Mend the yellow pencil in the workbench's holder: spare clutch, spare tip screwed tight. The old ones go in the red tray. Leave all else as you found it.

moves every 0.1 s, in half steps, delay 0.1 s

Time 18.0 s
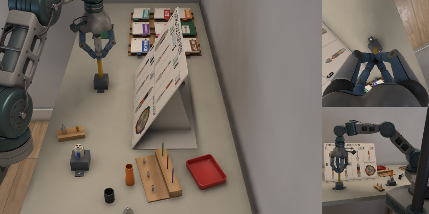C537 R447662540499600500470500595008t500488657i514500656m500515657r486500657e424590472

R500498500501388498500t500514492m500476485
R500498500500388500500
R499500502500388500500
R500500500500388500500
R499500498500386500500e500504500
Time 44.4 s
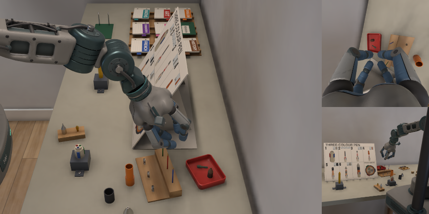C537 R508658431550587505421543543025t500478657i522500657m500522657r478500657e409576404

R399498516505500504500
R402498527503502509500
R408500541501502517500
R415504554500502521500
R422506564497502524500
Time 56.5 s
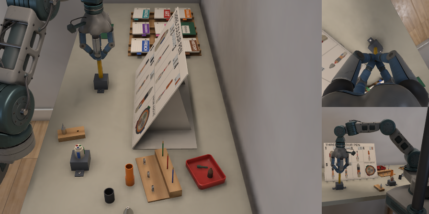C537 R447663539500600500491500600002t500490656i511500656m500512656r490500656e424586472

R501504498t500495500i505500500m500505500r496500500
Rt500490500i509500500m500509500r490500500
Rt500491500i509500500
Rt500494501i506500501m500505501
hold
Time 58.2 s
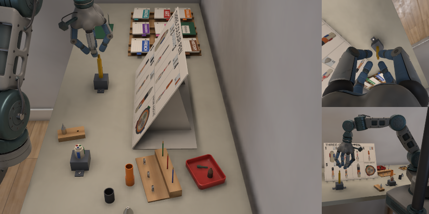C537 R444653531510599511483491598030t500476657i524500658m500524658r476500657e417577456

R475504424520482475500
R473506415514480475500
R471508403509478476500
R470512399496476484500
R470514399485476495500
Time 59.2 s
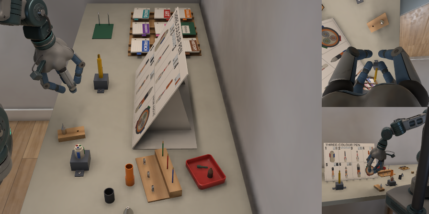C537 R431658485519596519444495583030t500476657i524500658m500524658r476500657e400565410

R485510445474484524500
R488508457480488519500
R492504470488492513500
R496502484493496508500
hold
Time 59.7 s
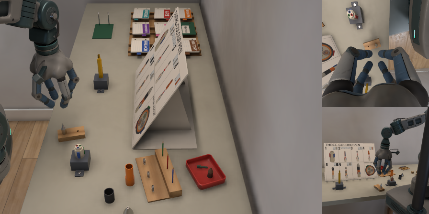C537 R427660471501600502435499576030t500476657i524500658m500524658r476500657e401565410

hold
hold
R500524500
R500550500
R501574498
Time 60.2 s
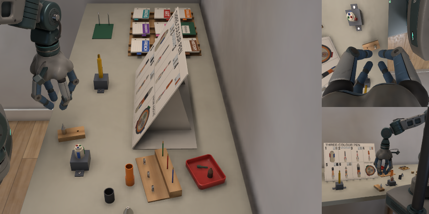C537 R427662471499600500434499575030t500476657i524500658m500524658r476500657e402566411

R501586498
R501580498
R500566500501500498500
R500550500
R500536500
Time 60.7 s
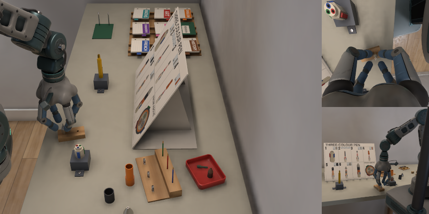C537 R427681470499600500434500575030t500476657i524500658m500524658r476500657e407568422

R500518500
hold
hold
R500500500
Rt500506500i494500500m500493500r506500500
Rt500512500i488500500m500488500r512500500
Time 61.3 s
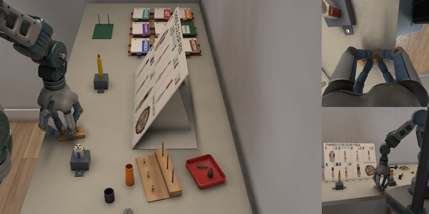C537 R427687471500600500434500575030t500476657i524500658m500524658r476500657e408569426

Rt500505499i495500499m500495499r505500499
Rt500510495i483500492m500483492r516500492
Rt500521487i468500478m500467478r532500478
Rt500529481i459500467m500458466r542500467
R500498500t500529480i458500465m500458464r542500465
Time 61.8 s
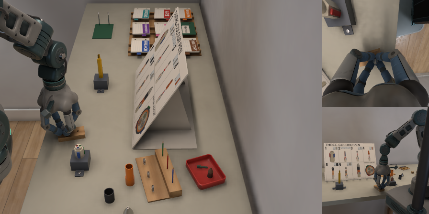C537 R427687471500600500434500575008t500486655i513500656m500513656r486500656e408569426

R500490500t500529479i458500463m500457462r542500463
R500480500i457500462m500457461r543500462
R500462500
R500452500
R500466500t500531477i456500459m500455458r545500459
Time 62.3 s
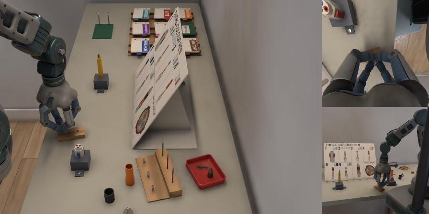C537 R427683471500600500434500575007t500487655i513500655m500513656r487500655e407568422

Rt500532475i454500456m500454455r546500456
hold
Rt500532476
R500496500
R500478500
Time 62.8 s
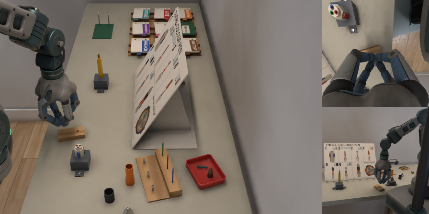C537 R427679471500600500434500575007t500487655i513500655m500513656r487500655e405567420

R500456500
R502432509503500497500
R506418523507500492500
R512428543515498484500
R515450561521498477500
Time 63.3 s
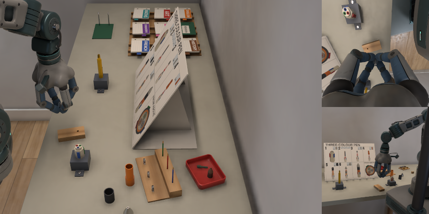C537 R428665473503600503434500575007t500487655i513500655m500513656r487500655e402565412

R518468572525500474500e495500503
R520478579525498472500e500502515
R522480586525498474500e506502529
R528480596523498480500
R529482598516498490500
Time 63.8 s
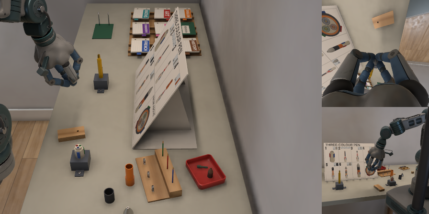C537 R433655493525594524433499574007t500487655i513500655m500513656r487500655e402566413

R528482600507498498500
R530482603493498508500
R531484599482496518500
R529488590477496522500
R526490581475498522500
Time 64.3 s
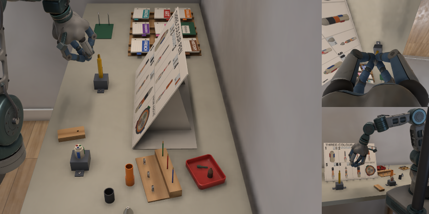C537 R441650520522595524431497573007t500487655i513500655m500513656r487500655e410569437

R522490573475500522500
R520492566477500522500
R516494551482500518500
R513496533488498511500
R506496514
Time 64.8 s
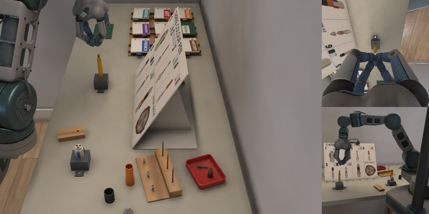C537 R446648537502600502431500572007t500487655i513500655m500513656r487500655e421578468

hold
hold
hold
R499526502500490500500
R501548502500480500500
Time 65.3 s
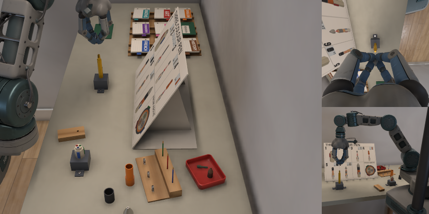C537 R447648539500600500430500572007t500487655i513500655m500513656r487500655e423580471

R502552501500476500500
R500542500500474500500
R500530500500474500500
R500518500500476500500
R498508499500486500500
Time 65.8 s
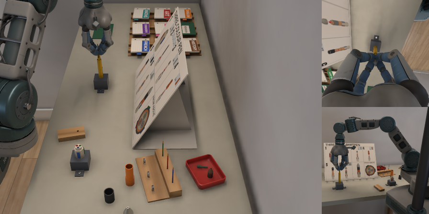C537 R447659540500600500417500555007t500487655i513500655m500513656r487500655e424582473

hold
R500500500
hold
R500500500500496500500e501506498
R500506500500484500500e501512496
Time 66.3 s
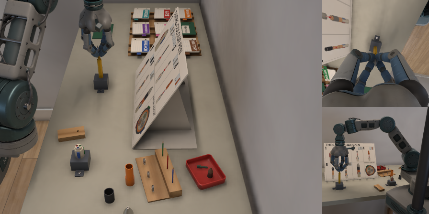C537 R447660540500600500413500550007t500487655i513500655m500513656r487500655e424582473

R501512498500468500500
R502508501500440500500
R500504500500416500500
R500502500500408500500
R501502498500406500500
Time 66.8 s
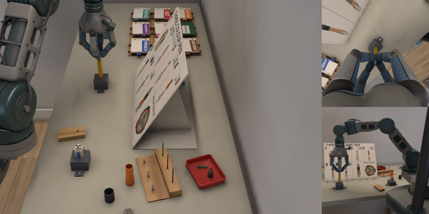C537 R447662540500600500400500501007t500487655i513500655m500513656r487500655e424584473

R500502500500404500500
R500502500502404501500
R500504500502404501500
R501504498500412500500t500531477
R500506500500444500500
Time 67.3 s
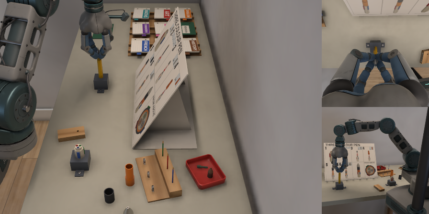C537 R447662540500600500436500423007t500487655i513500655m500513656r487500655e424584472

R500508500
hold
R500500500
hold
R500500500
R500500500501506498500t500529479i456500459m500455458r544500459
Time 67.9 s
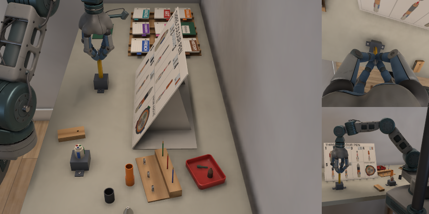C537 R447663540500600500449500414007t500487655i513500655m500513656r487500655e424584473

R500502500501546498500t500525484i461500468m500460467r539500468
R498502499500588500500t500520488i466500475m500466474r534500475e500504500
R501504498500608500500t500518490i470500479m500469478r531500479
R501504498500612500500t500516491i472500481m499471481r528500481
R500504500500614500500t500515492i474500483m499473483r527500483
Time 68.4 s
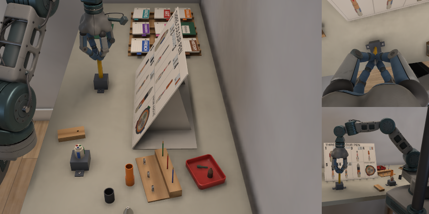C537 R447663539500600500412500452007t500487655i513500656m500513656r487500656e424585472

R500504500500612500500i475500485m499475484r525500484
R501504498500612500500t500514493i476500486m499476485r524500485
R500504500500612500500t500513493i477500486e500504500
R500504500499614502500m499477486r523499486
R501504498499614502500t500513493i478499486
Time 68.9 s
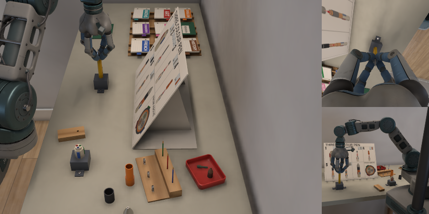C537 R447663539501600500414500551008t500486656i513500656m500513656r486500656e423584472

R502504499500612500500i478499486m499478486
R500504500500612500500i478499487r522499487
R500504500500612500500
R501504498499612502500
R501504498499612502500e502502499
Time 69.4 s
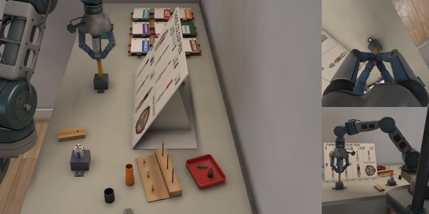C537 R447663539500600501491499600008t500486656i513500656m500513656r486500656e423583473

R501504498500614500500
R501504498500614500500
R500504500499612502500t500512494i479499487m499478487r522499487
R500504500499612502500i479499487m499478487r522499487
R501504498500612500500i479499487m499479487r522499487
